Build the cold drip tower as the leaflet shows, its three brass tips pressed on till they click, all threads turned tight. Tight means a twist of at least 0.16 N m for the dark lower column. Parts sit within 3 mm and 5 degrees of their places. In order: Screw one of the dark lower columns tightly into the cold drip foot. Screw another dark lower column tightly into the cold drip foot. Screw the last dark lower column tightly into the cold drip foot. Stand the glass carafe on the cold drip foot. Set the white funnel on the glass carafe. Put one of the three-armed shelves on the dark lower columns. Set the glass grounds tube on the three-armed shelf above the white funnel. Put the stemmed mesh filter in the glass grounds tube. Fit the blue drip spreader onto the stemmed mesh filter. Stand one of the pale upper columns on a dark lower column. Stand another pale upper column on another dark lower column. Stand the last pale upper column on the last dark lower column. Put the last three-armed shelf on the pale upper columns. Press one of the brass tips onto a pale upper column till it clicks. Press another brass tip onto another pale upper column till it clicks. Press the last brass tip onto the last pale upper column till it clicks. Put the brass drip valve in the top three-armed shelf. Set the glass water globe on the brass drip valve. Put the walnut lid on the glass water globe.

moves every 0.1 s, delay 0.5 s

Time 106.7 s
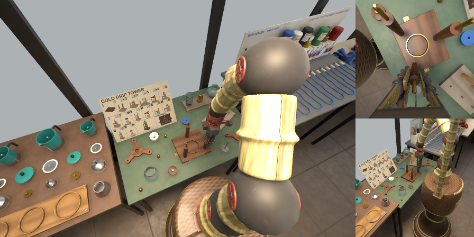C555 R540709363499600500506500600023e538550311 E477555

R500499499500560500500
R500499500500560501500
R500499500500560500500
R500499500500559500500
R500499500501559500500
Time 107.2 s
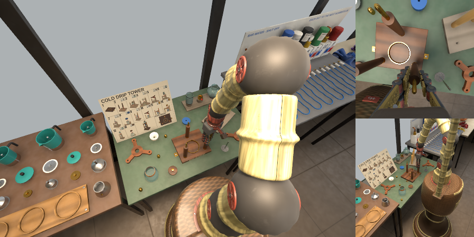C555 R540709363499600501589500546023e538549311 E477555

R500499500501560500500
R500499500500560500500
R500499500500559500500
R500499500501559500500
R500499500501559500500
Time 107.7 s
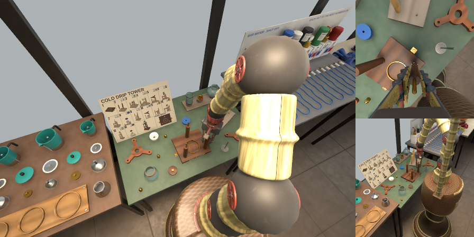C555 R540709363500600501584501446023e538549311 E477555

R500499501500560500500
R500499501500560500500
R500499501500559500500
R500499501501559500500
R500499501501556500500
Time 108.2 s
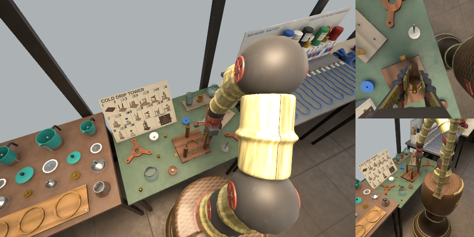C555 R540709363501600501497501400023e537549311 E477555

R500499501500537500500
hold
hold
R500499500501500500500
hold
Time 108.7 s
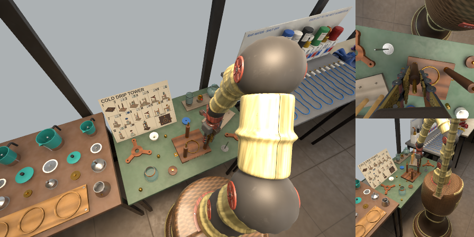C555 R540709363501600499412500452023e537550311 E477555

hold
R500498499500500500500
hold
hold
hold
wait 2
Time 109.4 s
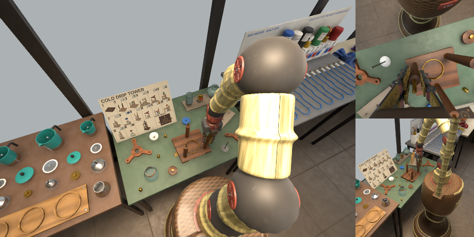C555 R540709363500600499401500483023e537550312 E477555

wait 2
R500499500500499500510
R500499500501499500509
R500499500501497500500
R500499500500492500500
R500499499500473500500
R500499499500454500500
R500499498500443500500
R501498499500441501500
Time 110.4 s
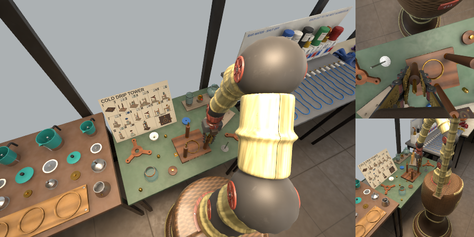C555 R540709363500600499401500483024e537550311 E477555

R501498499500441501500
R501498499499441501500
R500499499499441500500
R500499499500441500500
R500499499500441501500
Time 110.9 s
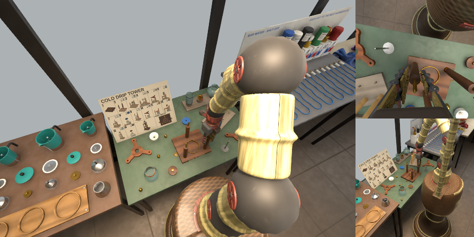C555 R540709363501600500425501434032e537550311 E477555

R500498499500441501500
R500498499500441501500
R500498499500441501500
R500498499500441500500
R500498499500441500500
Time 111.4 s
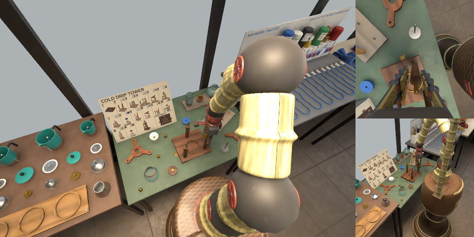C555 R540709363501600500518499402032e537550311 E477555

R500499499500440500500
R501499499500440501500
R501499499500441501500
R500498499500441500500
R500498499500441500500
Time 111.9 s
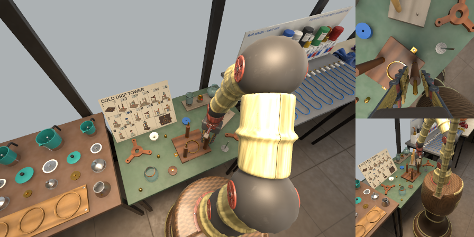C555 R540709363500600500594500465032e537549311 E477555

R500498499500441500500
R500499499500441501500
R500499499501441501500
R500498499501441500500
R500498499500440500500
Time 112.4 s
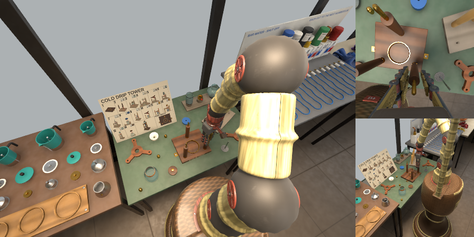C555 R540709363500600500577500563032e537549311 E477555

R500498499500440500500
R500499499500441500500
R501498499501441500500
R500498498500445500500
R500498499500464500500
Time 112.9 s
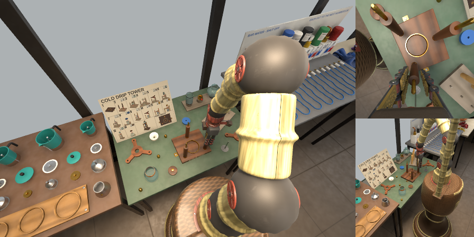C555 R540709363500600500485500599032e538549311 E477555

R500499499500485500500
hold
hold
hold
hold
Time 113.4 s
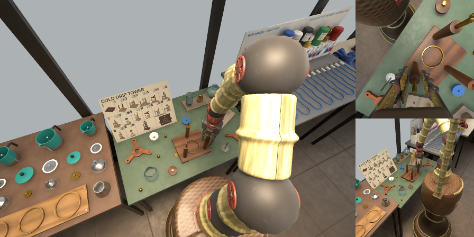C555 R540709363500600500408500539032e538549311 E477555

R500498499500500500484
R500499499500501500500
R500499499500503500500
R500499499500508500500
R500498499500526500500
R500498499500545500500
R500498499500557500500
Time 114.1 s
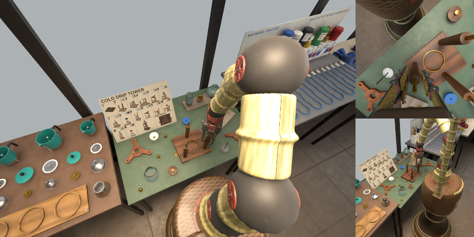C555 R540709363500600500404500526032e537549311 E477555

R500498499500559500500
R500498499500560500500
R500498499500559500490
R500498500500559500500
R500498500500559500500
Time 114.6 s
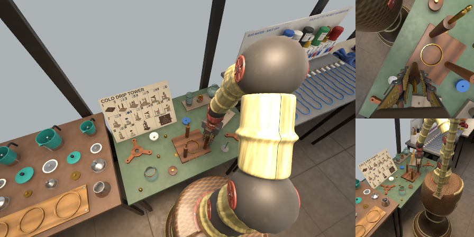C555 R540709363500600500424500565024e537549311 E477555

R500498500500560500500
R500498500500560500500
R500498500500559500500
R500498500500559500500
R500498500500559500500
